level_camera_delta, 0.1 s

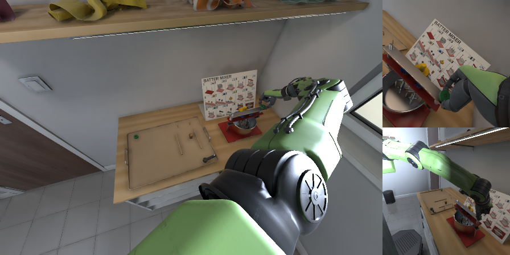R 445 543 581, -1 100 0, -49 -1 87, 11, tips 9 29 125, 20 65 125, 7 45 70, -10 42 61. Base. Head -41 53. Camera 739, 0 80 61, 100 0 0

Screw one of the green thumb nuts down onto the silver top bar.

R500500499500500500489t509516495i499485495m500500500r500500500 E500500
